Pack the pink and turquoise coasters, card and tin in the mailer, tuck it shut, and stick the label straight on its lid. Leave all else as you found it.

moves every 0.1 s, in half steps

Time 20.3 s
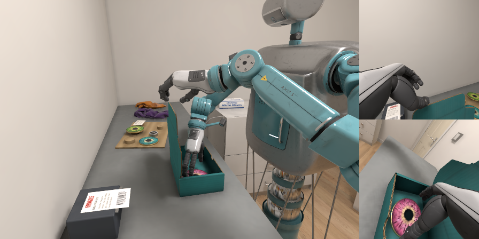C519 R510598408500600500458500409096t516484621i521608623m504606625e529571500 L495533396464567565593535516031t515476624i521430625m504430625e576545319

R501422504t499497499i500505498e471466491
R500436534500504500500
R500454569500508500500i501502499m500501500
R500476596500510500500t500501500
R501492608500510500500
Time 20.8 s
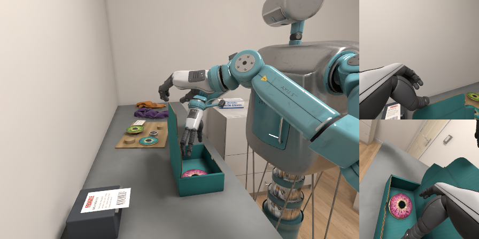C519 R510585424499600500453499412096t515483621i521606624m504611623e526565509 L495533396464567566593535516031t515476624i521430625m504430625e576545319

R501500612502510499500t500501500m500499500
R501502612502510499500
R500502610500510500500
R494502609500512500500
R482504609500512500500
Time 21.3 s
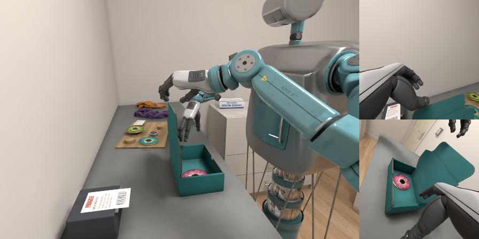C519 R509585453499600499444499417096t515484621i521606624m504610623e537560539 L495533396464566566593535516031t515476624i521430625m504430625e576545319

R467506605500512500500
R447508594502512499500
R429510580502512499500
R413514564500512500500
R402516552498512501500
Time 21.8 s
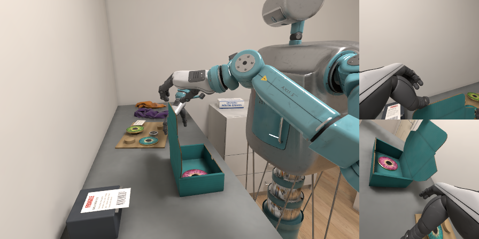C519 R492588475499600499435499424096t515484621i521606624m504610623e546548555 L495533396464567565593535516031t515476624i521430625m504430625e576545319

R398516543500512500500
R397514539500512500500
R396516537501510502500
R399518537500510503500
R414528531501508502500
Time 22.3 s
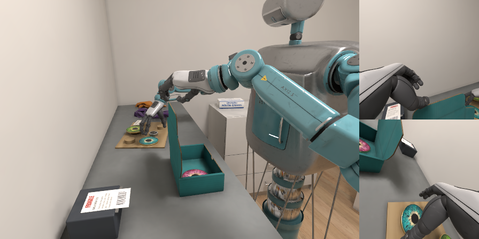C519 R465592486499600498428498430096t515484621i521606624m504610623e539551548 L495533396464567565593535516031t515476624i521430625m504430625e576545319

R436536524501508502500
R464526511
R488510504
hold
hold
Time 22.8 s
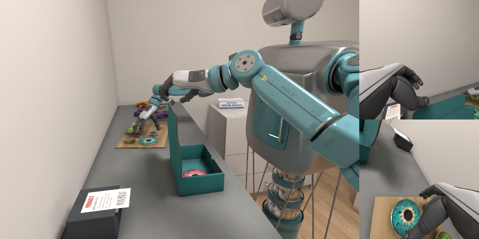C519 R458597488499600499427498432096t515484621i521606624m504610623e536553543 L495533396464567565593535516031t515476624i521430625m504430625e576545319

R499526498
R497552500
R497558500
R499544498
R502526499
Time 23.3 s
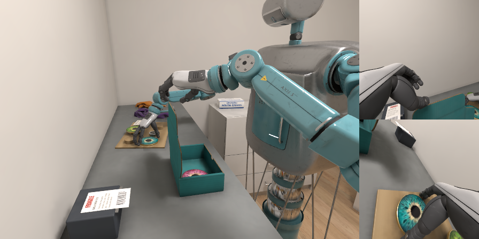C519 R457607488498600499426498432096t515483621i521606624m504610623e537557541 L495533396464567565593535516031t515476624i521430625m504430625e576545319

hold
hold
Ri500503498
Rt500504502i500496502m500498502
Rt500510503i500491501m500492502
R501510502t500514503i500489501m500488502
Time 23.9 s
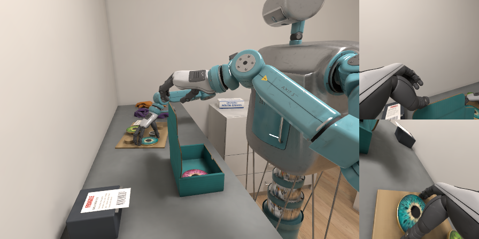C519 R457607488497600498426497432096t515486622i521600625m504609624e537557541 L495533396464567565593535516031t515476624i521430625m504430625e576545319

Ri500494500
Rt500505501i500499500m500490501
Rt500498499
hold
Rm500492502
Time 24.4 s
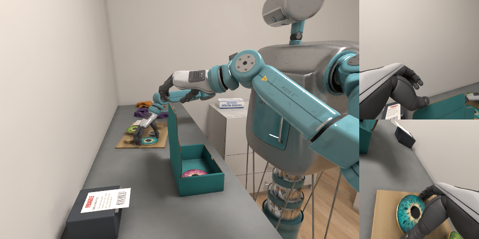C519 R457607487497600498427497432096t515485621i521599625m504604624e537557541 L495533396464567565593535516031t515476624i521430625m504430625e576545319

Rt500498500m500492502
hold
hold
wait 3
Rt500504502i500497501m500498501
Rt500508503i500495501m500496501
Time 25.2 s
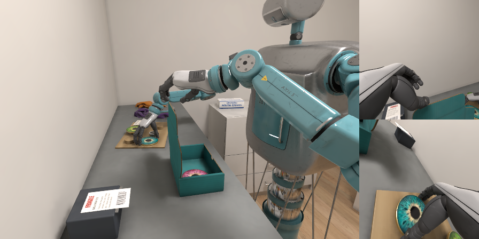C519 R457607487497600498427496432096t515485622i521597625m504604625e537557541 L495533396464567565593535516031t515476624i521430625m504430625e576545319

Rt500512503i500492501m500494501
Rt500512503i500491501
Rm500492501
Rt501514504i500489501m500489501
R504512502
R504508502
R504504502
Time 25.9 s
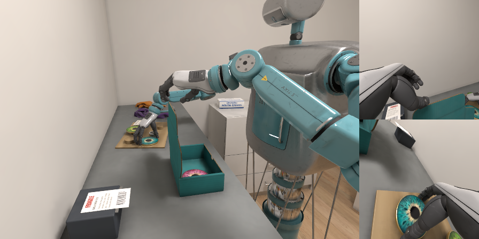C519 R457606487497600498427497432096t515487623i522596625m503601625e537557541 L495533396464567565593535516031t515476624i521430625m504430625e576545319

R504500502i499489501m501493501
R502496503
R501492502
R500484500m500498500
R500464500
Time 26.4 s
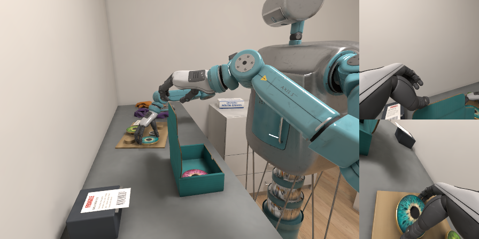C519 R458605488498600499427498432094t515487623i522596625m504597625e537556542 L495533396464567565593535516031t515476624i521430625m504430625e576545319

R503444500
R509430496
R523430491500498500500e500470520
R549446482500494500500e512472531
R576464473500492500500
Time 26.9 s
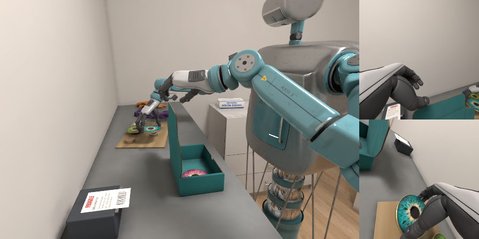C519 R463589486498600499428498431094t515488623i522596625m504597625e537550547 L495533396464567566593534516031t515476624i521430625m504430625e576545319

R594482467500490497500
R600490465500490497500
R601496463499490498500
R600496461499490498500
R598496455500488497500
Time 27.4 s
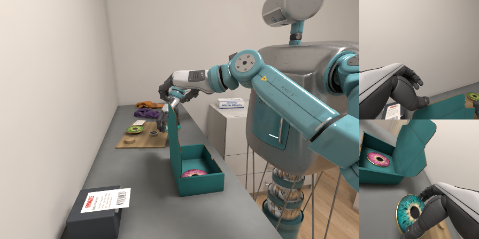C519 R489586476499600499434498425094t515488623i522596625m504597625e545547555 L495533396464567566593535516031t515476624i521430625m504430625e576545319

R591498445502488499500
R578498430500488500500
R564498418499488498500
R546500406499486498500
R530502398502488499500
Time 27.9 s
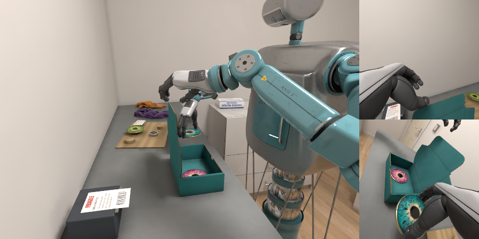C519 R508585457499600499443499418094t515488623i522596625m504597625e540556545 L495533396464567565593534516031t515476624i521430625m504430625e576545319

R512502393502488499500
R504502392499488498500
R499502392499490498500
R499502392500490500500
R498502391500490500500
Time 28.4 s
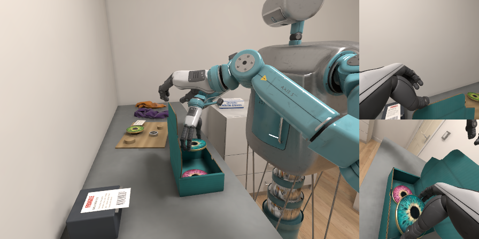C519 R510586428500600500451501413094t515488623i522596625m504597625e527565516 L495533396464567565593535516031t515476624i521430625m504430625e576545319

R499506395498490501500
R498518411498492501500
R498528432498494501500
R501520463498496501500
R499508488
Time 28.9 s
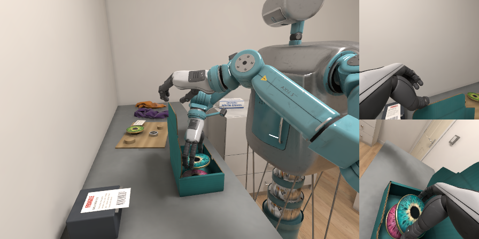C519 R510590407500600500458500409094t515488623i522596625m504597625e525567497 L495533396464567565593534516031t515476624i521430625m504430625e576545319

hold
hold
hold
hold
R500524500
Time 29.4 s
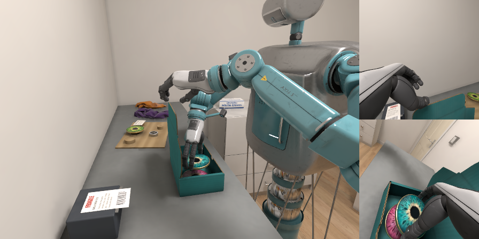C519 R509591407500600500458500409094t515488623i522596625m504597625e525567498 L495533396464567565593535516031t515476624i521430625m504430625e576545319

R500550500
R500562500
R498558501
R500548503t501512503i499488501
R501538502
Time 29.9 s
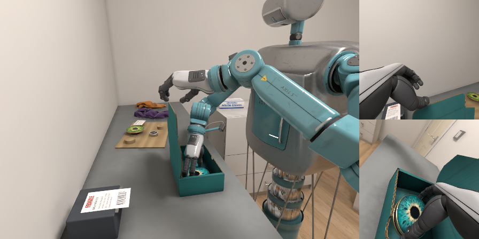C519 R509605408500600500458500409095t515487623i521596625m504597625e530572500 L495533396464567565593534516031t515476624i521430625m504430625e576545319

R502522499
hold
hold
hold
R501504504t500507502i500494501m501500500
R502502506t500501500i500501500m500501500
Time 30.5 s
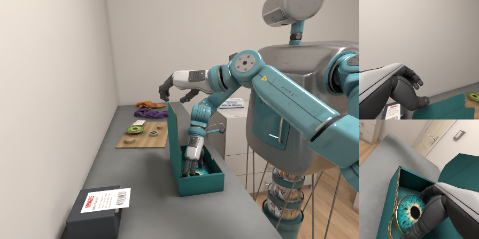C519 R509606408500600499458499409095t515486623i521597625m504597625e531573500 L495533396464567565593535516031t515476624i521430625m504430625e576545319

R502500506t500499499
R502490503t500498499i500501500m500501500
R501464502t500497498i500501500m500502500
R499436498t500497498i500502500m500503500
R498422497t500494496i500510498m500512498
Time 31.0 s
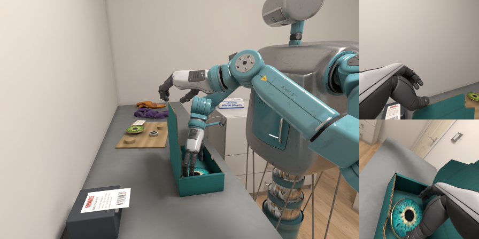C519 R510597408500600500458500409096t515482620i521600625m504601625e529571500 L495533396464567565593535516031t515476624i521430625m504430625e576545319

R498418501t500496498i500511497e469464488
R501418519502506499500t502499500e471464501
R503418539500512500500t502503502
R507422561500516500500t502504503
R506426577500520500500t501503502
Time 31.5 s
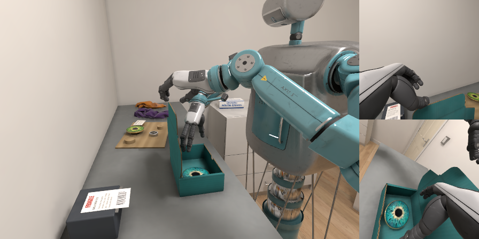C519 R510576418500600500449499414096t518482621i521610622m504610623e522563502 L495533396464567566593535516031t515476624i521430625m504430625e576545319

R506428581500522500500t499502501
R505430583500524500500t498501500
R504432585503524500500e485454552
R499436589503524500500e482428574
R488446594502524499500e494422592
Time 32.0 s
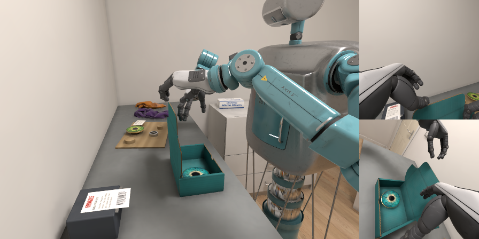C519 R511558441498600500432499427096t516484621i521610622m504610623e519552517 L495533396464566566593535516031t515476624i521430625m504430625e576545319

R478460597500526500500t499500500e513428604
R464480597500526500500e534450603
R452498595500526500500
R442514591500526500500
R437526584500524500500
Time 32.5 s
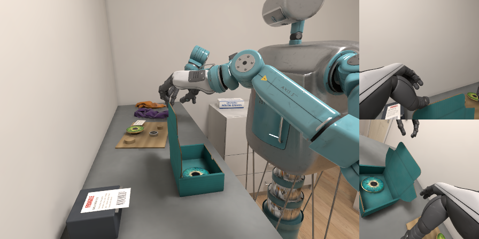C519 R499556466498600499417498445096t515484621i521610622m504610623e529540543 L495533396464567566593535516031t515476624i521430625m504430625e576545319

R435534581500522500500e554500555
R435536581500522500500
R433536582501522502500
R432534580501522502500
R434534579501522502500
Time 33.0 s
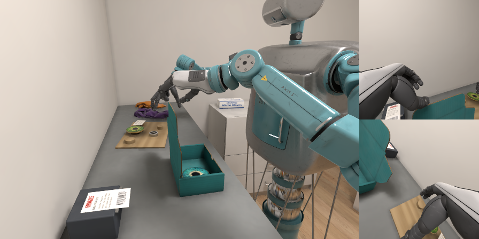C519 R482565487498600500407499463096t515484621i521610622m504610623e541539555 L495533396464567565593535516031t515476624i521430625m504430625e576545319

R435534578500522503500
R434536579500522503500
R434536579501524502500
R435534581500524500500
R435534578500522500500
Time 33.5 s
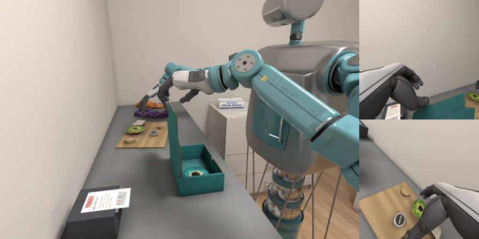C519 R464574508498600500402498483096t515484621i521610622m504610623e546538558 L495533396464567565593535516031t515476624i521430625m504430625e576545319

R434534579501522502500
R434536579501522502500
R434536579500522503500
R434534579500522503500
R435534578501522502500
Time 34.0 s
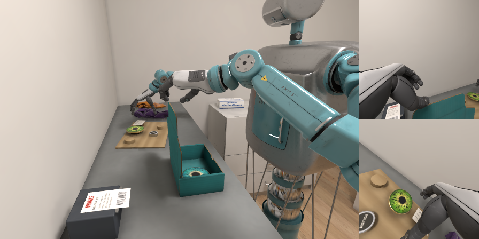C519 R447584530497600500400497503096t515484621i521610622m504610623e542542554 L495533396464567565593535516031t515476624i521430625m504430625e576545319

R437536574501522502500
R445542561501518502500
R458546545501514502500
R477530523
R492510506
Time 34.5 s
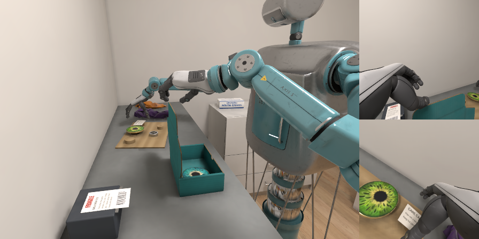C519 R436593543497600500401497515096t515484621i521610622m504610623e534546546 L494533396464567565593534516031t515476624i521430625m504430625e576545319

hold
hold
hold
hold
R500518503t500507503i500494503m500494502
R498536504t500512503i500489503m500489502
